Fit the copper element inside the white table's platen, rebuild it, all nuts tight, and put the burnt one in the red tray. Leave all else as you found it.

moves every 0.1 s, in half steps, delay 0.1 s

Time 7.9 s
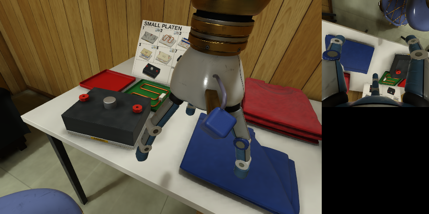C537 R516551295499600500422500562142t500418647i571541647m429541647e441486264

hold
R500496500
R500488500e500488500
R500478500e500476500
R500468500e500464500
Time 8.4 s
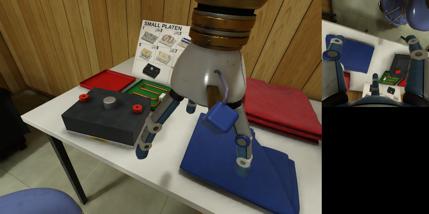C537 R516549295499600500422499562142t500418647i571541647m429541647e441485264

R500458500e500460500
R500448500e500458500
R500446500e500458500
R500454500e500458500
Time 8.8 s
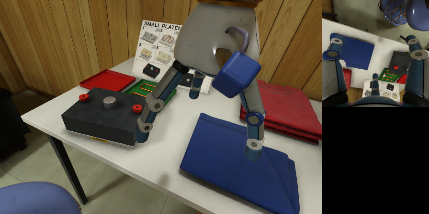C537 R516539295499600500422499562142t500418647i571541647m429541647e441477264

R500460500e500458500
R500458500e500458500
R500456500e500458500
R500460500e500458500
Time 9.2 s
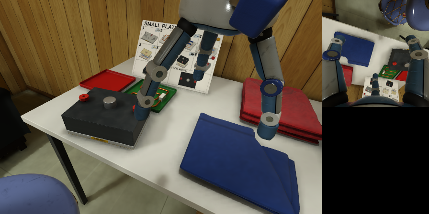C537 R516530295499600500422500562142t500418647i571541647m429541647e441468264

R500460500e500458500
R500458500e500458500
R500458500e500458500
R500460500e500458500
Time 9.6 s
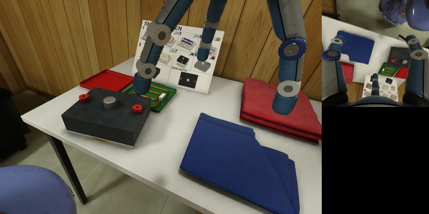C537 R516521295499600500422499562142t500418647i571541647m429541647e441459264

R500456500e500458500
R500458500e500458500
R500458500e500458500
R500458500e500458500
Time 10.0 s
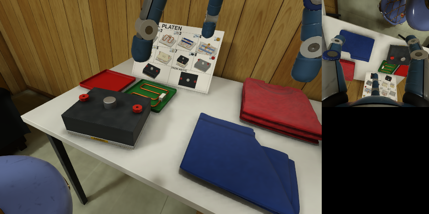C537 R516512295499600500422499562142t500418647i571541647m429541647e441450264

R502458499e500458500
R502462499e500458500
R500466500e500458500
R500474500e500464500
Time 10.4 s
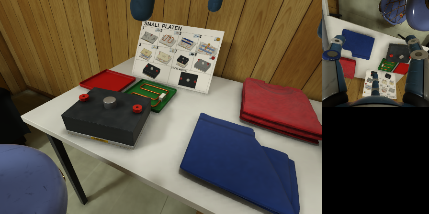C537 R516503295499600500422499562142t500418647i571541647m429541647e441441264

R500486500e500480500
hold
hold
hold
hold
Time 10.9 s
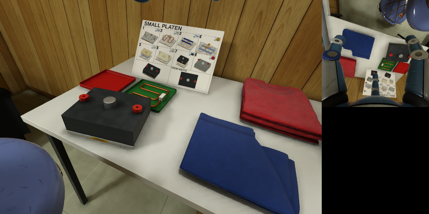C537 R516501295499600500422499562142t500418647i571541647m429541647e441436264

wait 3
B501500505
B504500519
B508500536
B511501550
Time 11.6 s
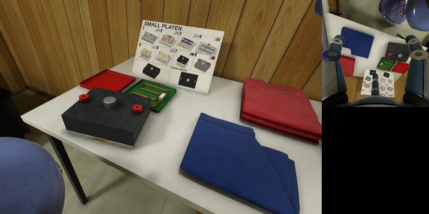C537 R515501300499600500419499559142t500418647i571541647m429541647e441436265

B513501557
B513500556
B510500546
B506500529
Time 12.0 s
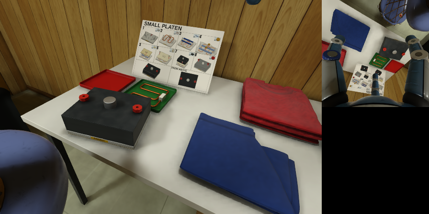C537 R509501318499600500411500545142t500418647i571541647m429541647e441436272

hold
hold
hold
hold
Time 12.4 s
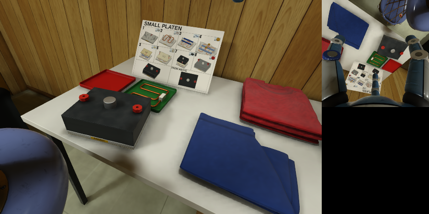C537 R507501322499600500409500542142t500418647i571541647m429541647e441436274

R485516510500524500500t500502500i499499500m501499500
R468534521500552500500t500507500i494497500m506497500
R452548534500578500500t500512500i490494500m510494500
R443560541502594499500t500511500i490495500m510495500
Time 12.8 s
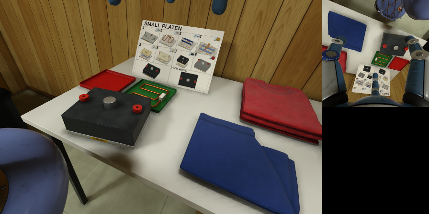C537 R502506325499600500423500564138t500423647i567539647m433539647e440436273

R439566543503602501500t500509500i491495500m509495500
R437566544503606501500t500506500i491495500m509495500
R437564544501606502500t500505500i491494500m509494500
R436564542501606502500t500505500i491495500m509494500
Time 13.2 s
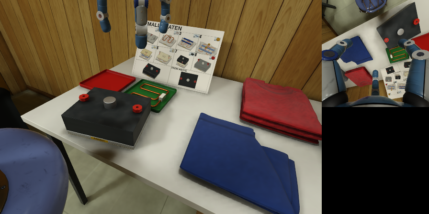C537 R489520334500600500489500599112t500435647i555532647m445532647e438436273

R436566542503606501500t500506500i491495500m509495500
R437566544503606501500t500507500i490495500m510495500
R437566544503604501500t500508500i491494500m510495500
R437566544503604501500t500508500i490494500m510494500
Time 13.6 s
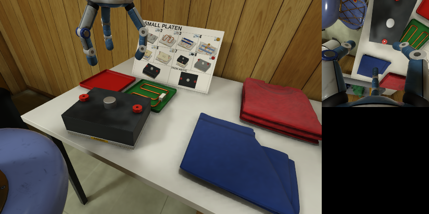C537 R475534343500600500563500578090t500442647i544526647m456526647e440436277

R437566544503606501500t500508500i490494500m510494500
R437566544503606501500t500508500i489494500m511494500
R437566544503606501500t500509500i489494500m511494500
R437566544504606503500t500512500i495497500m505497500
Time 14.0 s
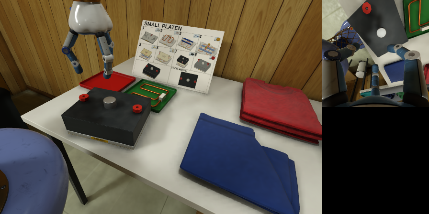C537 R462549352501600500599499510066t500452647i532519647m468519647e444438287

R437566544504606503500t500512499i495497499m504497499
R437566544501604502500t500513499
R439564543501600502500t500505499i491495498m509495498
R444560540503594501500t500515495i477486490m524486490
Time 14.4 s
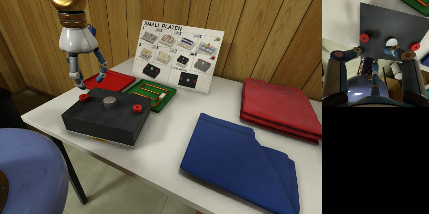C537 R448563361500600499578499437047t500467646i526515646m473515646e444443301

R458546528503570501500t500502500i501500500m500500501
R475532517500542500500m493504502
R491518509500520500500
R497506504502508499500i506504502
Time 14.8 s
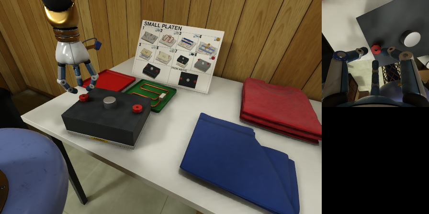C537 R440573367500600499543499410038t500471646i523513645m478513646e440448312

hold
R500500500
hold
hold
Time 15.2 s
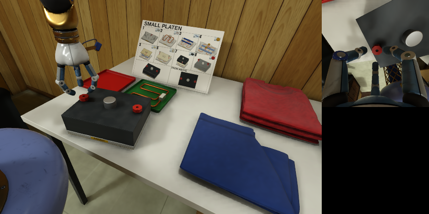C537 R440573367501600500541500409044t500470646i526515646m474515646e439449313

hold
R504516498
R504532495
R504536495
R502532499
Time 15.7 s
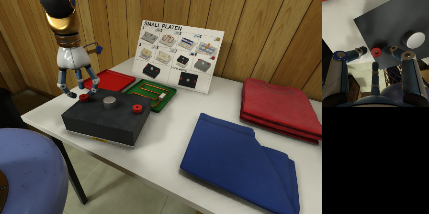C537 R441577367501600500541500409044t500470646i526515646m474515646e439450315

R500518500
hold
hold
hold
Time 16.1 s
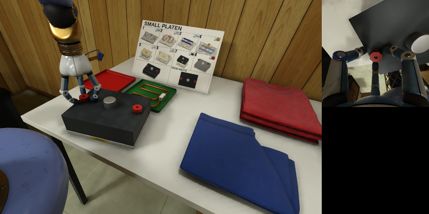C537 R441581366501600500541500409044t500470646i526515646m474515646e440452318

Rt500502500i498499500m502499500
Rt500504500i496498500m504498500
hold
Rt500504500i496498500m504498500
Rt500504500i496497500m504498500
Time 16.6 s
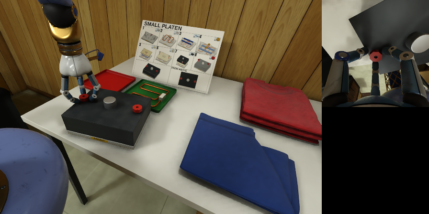C537 R441581366501600500541500409037t500473646i523513646m477513646e440452318

Rt500504500i496497500m504498500
Rt500504500i496497500m504498500
Rt500504500i499500500m504497500
Rt500504501m500499500
Rt500502499i494497498m504497498
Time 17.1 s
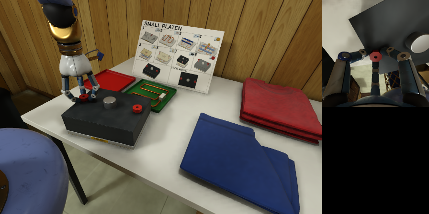C537 R441581366501600500541500409028t500479647i520511647m481511647e440452318

Rt500509496i485491493m513492493
Rt500512493i481489490m519489490
R500500500t500513494
Ri482490490
R500500500501496502500i481490490m519490490
R500500500501482502500t500513494
R500498500500468500500i481490489m520490489
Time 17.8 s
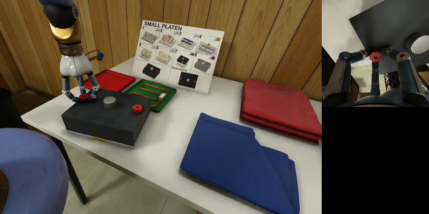C537 R441581366500600500544500410024t500480646i518510646m482510646e440452318

R500498500499462498500i480489489
R500500500500460500500t500514494
R500500500500458500500t500514493m521489488e521502498
R500498500500458500500t500515493i479489488m522489488
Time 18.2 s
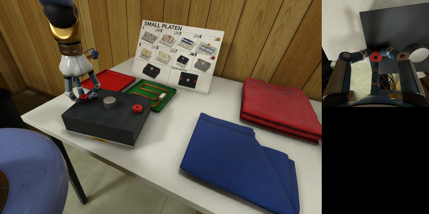C537 R441581366500600500567500426024t500480646i518510646m482510646e442452318

R500498500500460500500
R500500500500462500500m523489487
R500500500500476500500
hold
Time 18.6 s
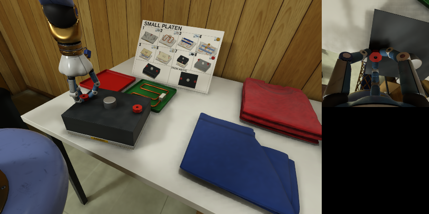C537 R441581366500600500586500448024t500480646i517510646m482510646e445453318

hold
R502498499500478500500
R500498500500450500500m522489488
R500500500500420500500t500514493i480489489m521490488
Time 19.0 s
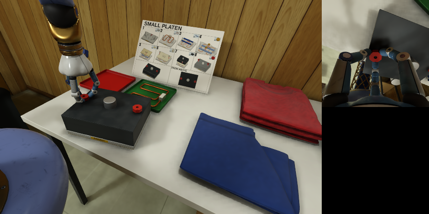C537 R441581366500600500591500460024t500480646i517510646m482510646e446453318

R500500500500396500500t500515493i478488488m523489487
R500498500500386500500e539508498
R500498500500384500500
R501500502500384500500i479489488
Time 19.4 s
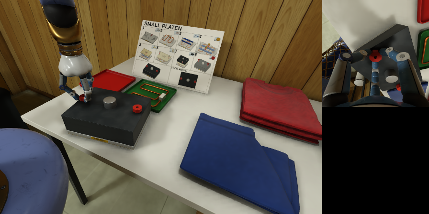C537 R440581366500600500594500534024t500480646i517509646m482510646e452454317

R501500502500384500500e542512498
R500500500500384500500
R500500500499386498500
R501500502499386498500e544518497
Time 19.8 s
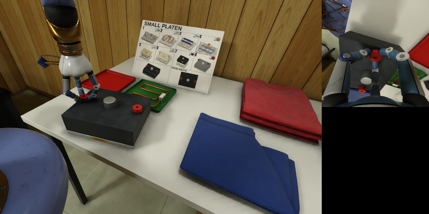C537 R440581366500600500535500594024t500480646i517509646m482510646e461456317

R501500502500384500500
R503500501500384500500
R500500500500384500500
R500500500499384498500e544528497
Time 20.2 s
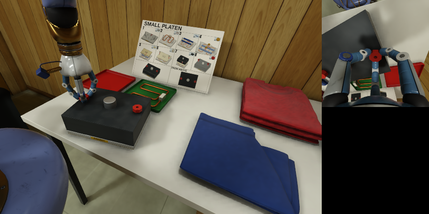C537 R440581366500600500451500587024t500480646i518509646m482510646e469460316

R501500502499384498500
R501500502500384500500
R500500500500386500500
R502500499499386498500i479491488m522490488e538532498
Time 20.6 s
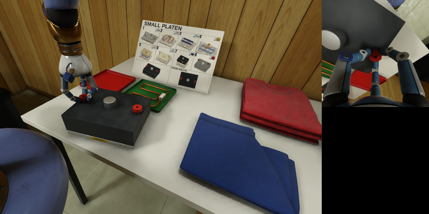C537 R441581366500600500402500519024t500480646i518509646m482510646e478466315

R500500500499384498500
R502500499499384498500
R500500500500384500500
R500500500500384500500e532534497
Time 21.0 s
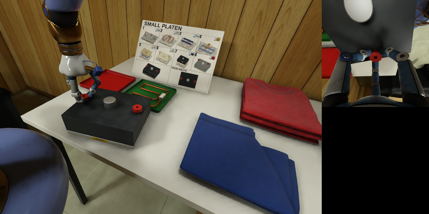C537 R441581366500600500421500438024t500481646i517510646m482510646e486472315

R502500499499384498500
R500500500499384498500
R500500500499384498500e525536500
R502500499500384500500
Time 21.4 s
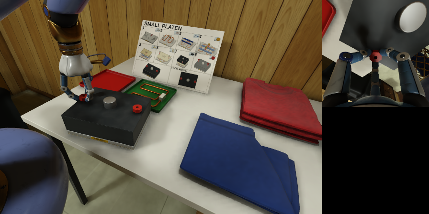C537 R441581366500600500496500400024t500480646i517510646m482510646e491479315

R502500499500392500500
R502500499499432498500
hold
hold
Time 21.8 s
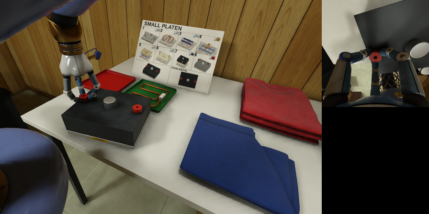C537 R441581366500600500556500417024t500480646i517510646m482510646e495485315

hold
R502500499500500500500t500508497i489495496m512495495
Rt500501500i499500500m501500500
Rt500499500i501500500m499500500
Rt500499500i501501500m499501500
Rt500498499i502501499m499501499
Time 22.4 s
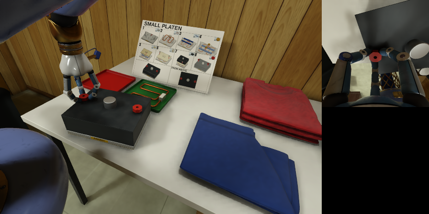C537 R441580366500600500556500417028t500478647i518510647m480510647e495485315

Rt500498499m499502499
Rt500494500i505503500m496503500
hold
hold
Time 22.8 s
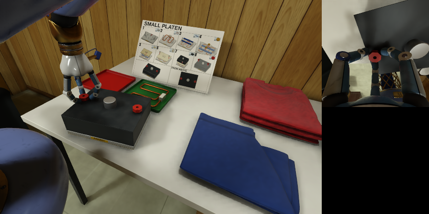C537 R441581366500600500556500417035t500474646i521512646m477513646e495485315

Ri502501500m499501500
R500498500500526500500
R500498500500572500500e491486500
R497500499501604502500
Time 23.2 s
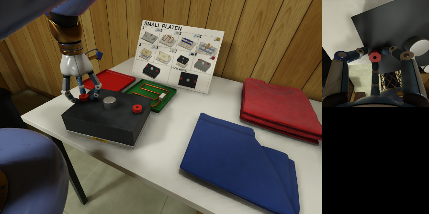C537 R441580366500600500543500410040t500472646i524514646m476514646e494484315

R497500499501616502500
R497498499502616499500e478466500
R498498501500616500500
R500500500501616502500
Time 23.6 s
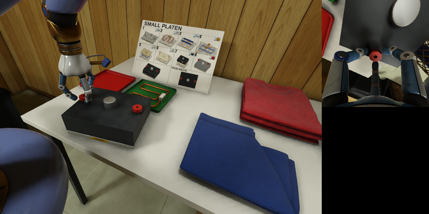C537 R440581366500600500461500408040t500472646i524514646m476514646e490478315

R500498500501616502500e473470500
R500498500500616500500
R500500500500616500500
R500500500501616502500e469472501
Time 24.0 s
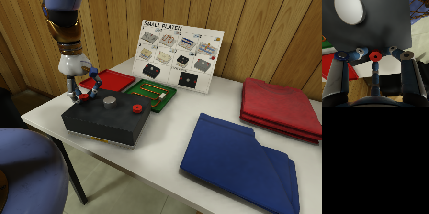C537 R440581366500600500404500471040t500472646i524514646m476514646e484471315

R500498500501616502500
R502498499501616502500
R500498500500616500500e465474502
R500500500500616500500
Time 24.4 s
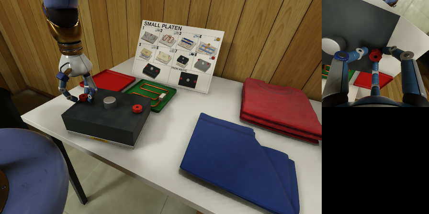C537 R441580366500600500416500554040t500472646i524514646m476514646e476464315

R500500500501616502500
R500498500501614502500
R500498500501614502500
R500500500500616500500e462482502
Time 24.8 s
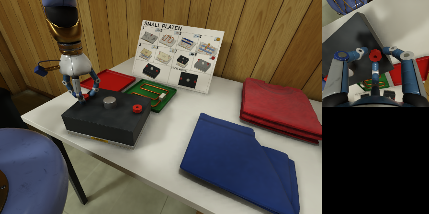C537 R441580366500600500487500599040t500472646i524514646m476514646e468459316

R500500500500616500500
R500498500501616502500
R500498500501616502500
R499500498500616500500
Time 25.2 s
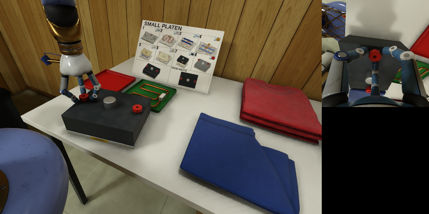C537 R441580366500600500567500574040t500472646i524514646m476514646e459456316

R500500500500614500500e465490502
R500500500500614500500
R500498500501616502500
R499498498500616500500
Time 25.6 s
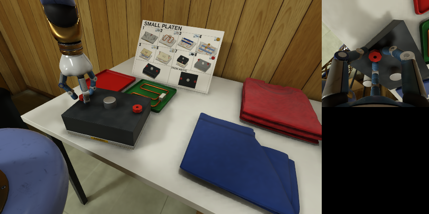C537 R441581366500600500600500497040t500472646i524514646m476514646e451453317

R499500498500616500500
R500500500500614500500e470496502
R500500500500614500500
R500500500500590500500
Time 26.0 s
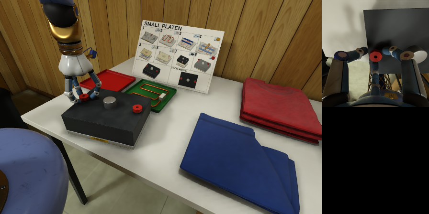C537 R441581366500600500562500422040t500472646i524514646m476514646e444452317

R500498500500544500500
hold
hold
hold
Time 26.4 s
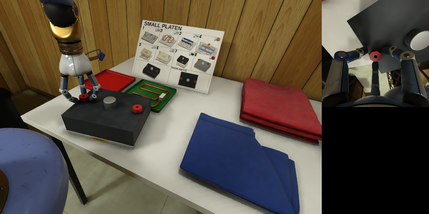C537 R441580366500600500536500407040t500472646i524514646m476514646e440452318

hold
R500500500t500504500i496498500m504498500
hold
Rt500504500m504498500
Rt500504500i496498500m504498500
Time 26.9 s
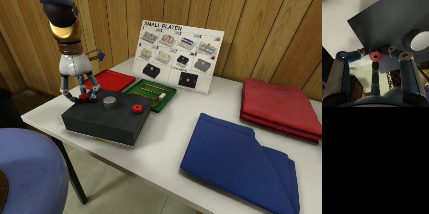C537 R441580366500600500536500407033t500475646i521512646m479512646e440452318

Rt500504500i496498500m504498500
R500500500t500504500i501500500m504498500
Rt500504500i501500500m500499500
Rt500503499i495497498m504497498
Rt500507496i487493494m511493494
Rt500507496
R500500500500474500500t500509496i486492494m513493494
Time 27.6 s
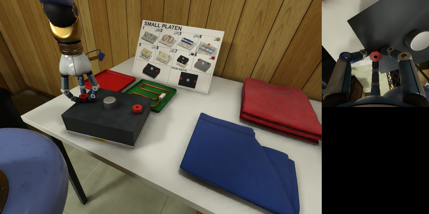C537 R441580366500600500536500407027t500480646i519511646m482511646e440452318

R500498500502428499500m513493494
R499498498502396499500
R499498498499386498500t500511496i485491493m515492493
R500498500499384498500t500512494i483490491m517492491
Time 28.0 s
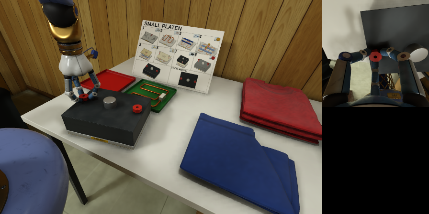C537 R441581366500600501574500432026t500480646i518511646m482510646e443452317

R502498499500384500500t500514493i481489489m519491490
R501498497500384500500i482489490e543506496
R502498499500384500500
R502498499500384500500t500513494i482488490m518490490
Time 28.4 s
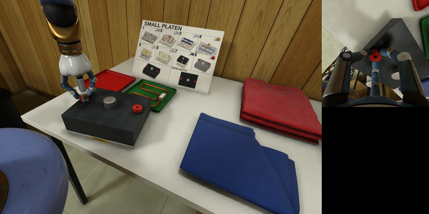C537 R441580366500600500597500523025t500480646i518511646m483510646e453453317

R502498499499384498500
R502500499499386498500
R502498499498386501500e546516497
R502498499498384501500
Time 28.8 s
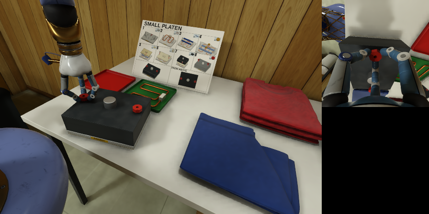C537 R441580366500600500555499584025t500480646i518510646m483510646e458455316

R503500501499384498500
R503500501499384498500e544520497
R503498501499384498500
R503498501500384500500
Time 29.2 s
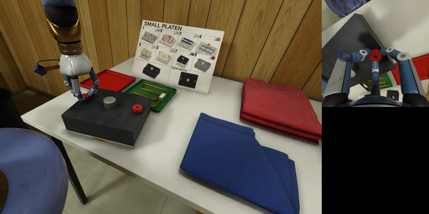C537 R441580366500600500472500596025t500480646i519510646m483510646e468459316

R503500501500384500500e544526497
R503500501499384498500
R503498501499384498500
R501498502499386498500e539532498
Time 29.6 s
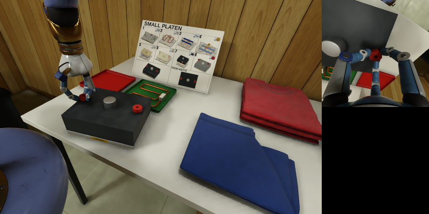C537 R441580366500600500408500540025t500480646i519511646m483511646e477464316

R501500502500386500500
R501500502500384500500
R500498500499384498500
R500498500499384498500e530532500
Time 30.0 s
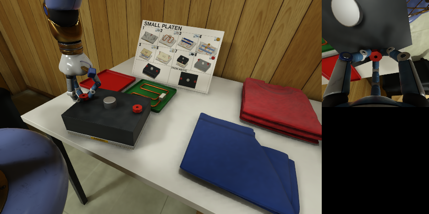C537 R441580366500600500410500457025t500480646i519511646m483511646e484471315

R500500500500384500500
R500500500500384500500
R500498500502384499500e522534500
R500498500500384500500
